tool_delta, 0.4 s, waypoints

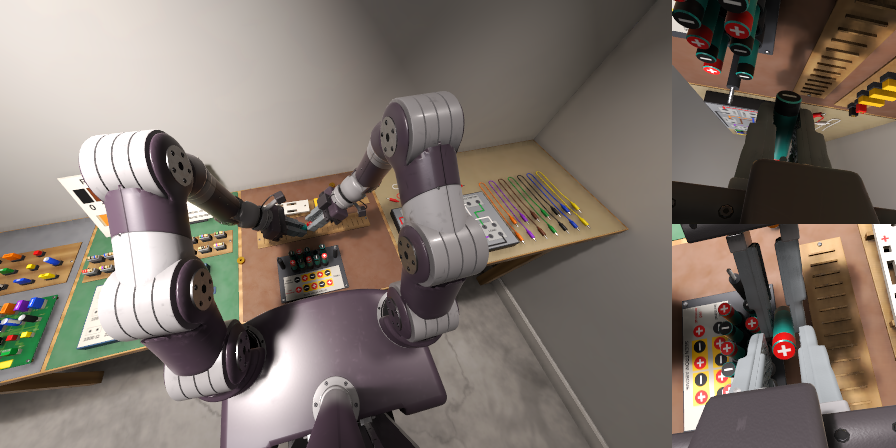R -74 588 366, -69 71 -16, -23 0 97, 25. L -112 615 356, 69 71 16, -23 0 97, 17. Base. Camera 746, 0 85 52, 100 0 0

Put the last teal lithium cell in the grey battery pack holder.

R500500511500500500500 L500500500500499500496 B500500500
